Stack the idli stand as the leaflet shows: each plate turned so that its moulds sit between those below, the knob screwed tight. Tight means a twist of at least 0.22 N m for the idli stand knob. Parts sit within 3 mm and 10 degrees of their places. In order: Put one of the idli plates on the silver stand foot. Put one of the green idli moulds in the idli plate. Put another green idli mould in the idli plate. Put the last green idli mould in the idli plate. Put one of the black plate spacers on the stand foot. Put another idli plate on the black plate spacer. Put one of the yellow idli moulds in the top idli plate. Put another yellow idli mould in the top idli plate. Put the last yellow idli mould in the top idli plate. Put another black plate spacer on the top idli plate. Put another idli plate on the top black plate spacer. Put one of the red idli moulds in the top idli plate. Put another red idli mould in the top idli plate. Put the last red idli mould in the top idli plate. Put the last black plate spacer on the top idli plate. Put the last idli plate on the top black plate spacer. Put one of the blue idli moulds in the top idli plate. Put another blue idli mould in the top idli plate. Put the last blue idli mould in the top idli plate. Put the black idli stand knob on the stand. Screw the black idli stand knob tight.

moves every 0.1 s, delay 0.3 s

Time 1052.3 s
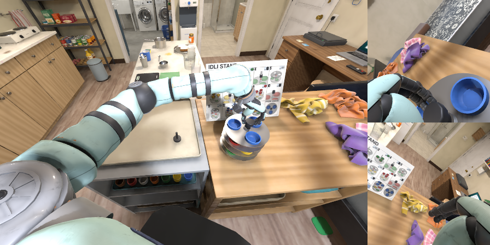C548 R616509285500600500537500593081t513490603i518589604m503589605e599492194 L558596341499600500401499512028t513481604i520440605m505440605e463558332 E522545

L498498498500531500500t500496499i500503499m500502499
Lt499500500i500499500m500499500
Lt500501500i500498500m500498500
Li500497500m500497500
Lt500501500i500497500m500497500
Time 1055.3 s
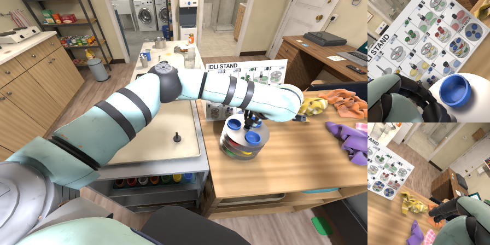C548 R615509285500600500537500593081t513490603i518589604m503589605e598492195 L558596341500600500496500400032t513483605i520438605m505438606e483543325 E522545

L498499500499553499500t501487497i500507499m500508498
L498499500500554499500t501485497i500508499m500509498
L499499499500553499500t500485496
L499498499500553500500
L499498500500553499500
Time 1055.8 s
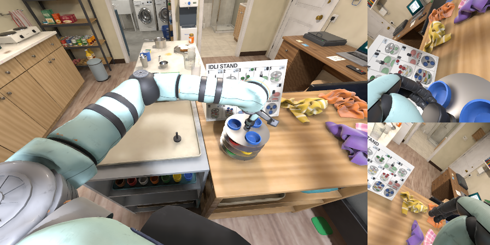C548 R615509285500600500537500593081t513490603i518589604m503589605e599492195 L558596341499600500425499433029t514481604i520439605m505439605e468550332 E522545

L500499500499553499500
L499498500499553500500
L499498499499553500500
L500498499499552499500t499487497i499506498m500506498
L500498498500535499500t499495499i499502499m500503499
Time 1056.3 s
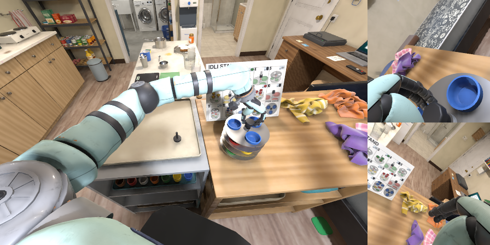C548 R616509285500600500537500593081t513490603i518589604m503589605e599492195 L558596341499600501404499528028t514481604i521440605m505440605e465558332 E522545

L499499498500511500500t499500500i500499500m500499500
L499498499500483501500t499501500
L499498499500460501500t499501500i500498500m500498500
L498499499500449500500t499501500i500497500m500497500
L497499498500447499500t500503500i500495500m500495500
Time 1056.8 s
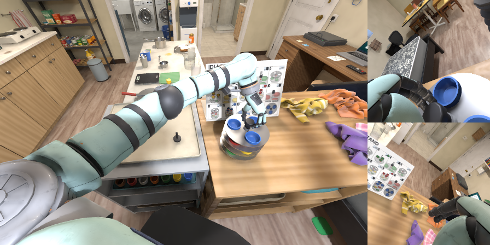C548 R615509285500600500537500593081t513490603i518589604m503589605e598492195 L558596342500600500434500575031t515483604i521439605m505439605e483556324 E522545

L498498497500447499500t500504500
L499498497499447499500t499503500m500497500
L500499498499448499500
L500498499500448500500i499500500
L499498500500446500500
